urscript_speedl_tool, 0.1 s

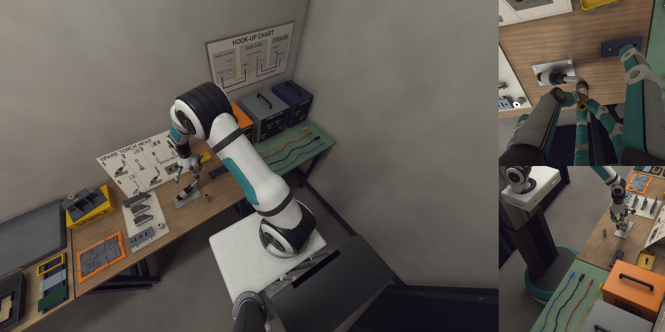R -304 788 496, 0 100 0, 86 0 -50, 11, tips 0 -12 146, 89 -29 145, 9 12 147, -8 11 147, -99 -32 140. Base. Camera 1006, 0 83 56, 100 0 0

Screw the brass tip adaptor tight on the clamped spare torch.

speedl(in_tool([0.000, 0.000, 0.000, 0.00, 0.00, 0.00]), a=5)
rq_move(255)
set_thumb([0.000, -0.056, 0.036])
set_index([0.000, 0.000, 0.000])
set_middle([0.040, 0.045, 0.035])
set_ring([-0.040, 0.040, 0.035])
set_little([0.000, 0.000, 0.000])
set_base([0.000, 0.000, 0.00])
